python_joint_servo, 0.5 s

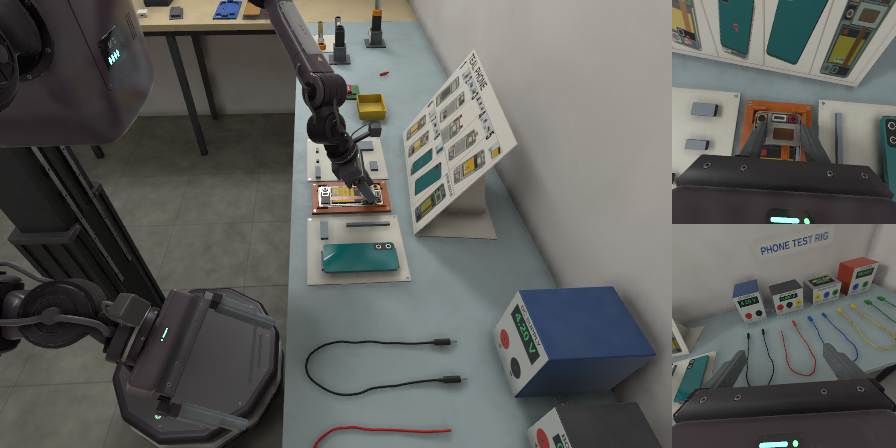R joints 1 102 -93 139 74 -22 -117, 322 -385 222, 88 -15 -46, -20 -98 -7, 110. L joints 68 36 -110 91 -33 -41 -49, 536 139 33, 51 0 -86, 0 -100 0, 47. Torso joints 816. Base. Camera 412 -585 681, 4 69 -73, 100 -5 0
right.servo_j([0.025, 1.778, -1.619, 2.430, 1.285, -0.381, -2.046])
right.gripper.move(0.110)
left.servo_j([1.190, 0.626, -1.913, 1.585, -0.585, -0.709, -0.862])
left.gripper.move(0.047)
torso.move(0.816)
base.move(0.000, 0.000, 0.000)

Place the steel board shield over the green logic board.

left.servo_j([1.182, 0.620, -1.920, 1.575, -0.569, -0.710, -0.868])
left.gripper.move(0.045)
